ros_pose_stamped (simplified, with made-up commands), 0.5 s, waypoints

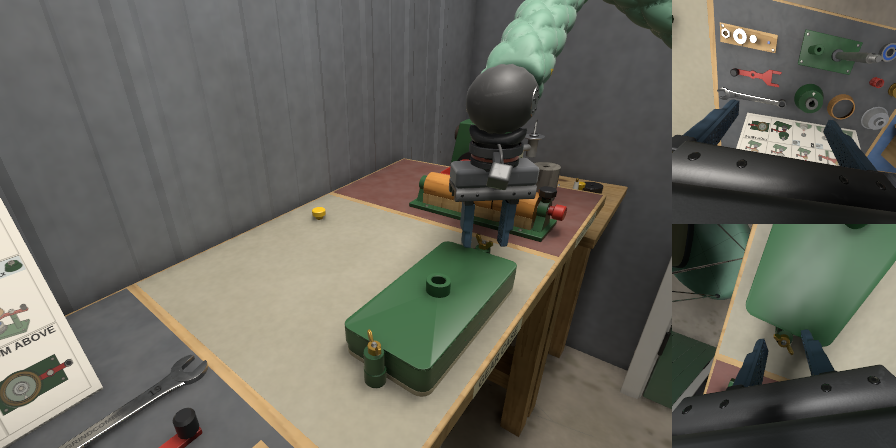R 468 48 63, 0 0 -100, 74 67 0, 44. L 538 659 275, 0 0 -100, 0 100 0, 110. Camera 247 567 366, 66 -61 -45, -70 -71 -7
right_pose: {position: {x: 0.4681, y: 0.0479, z: 0.0632}, orientation: {x: 0.407, y: 0.913, z: 0.000, w: 0.000}}
right_gripper: {position: 0.0441}
left_pose: {position: {x: 0.5379, y: 0.6588, z: 0.2751}, orientation: {x: 0.000, y: -1.000, z: 0.001, w: 0.001}}
left_gripper: {position: 0.1100}

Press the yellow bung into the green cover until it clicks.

right_pose: {position: {x: 0.5171, y: 0.0516, z: 0.0904}, orientation: {x: 0.407, y: 0.913, z: 0.000, w: 0.000}}
left_pose: {position: {x: 0.5376, y: 0.6586, z: 0.2755}, orientation: {x: 0.000, y: -1.000, z: 0.000, w: 0.000}}
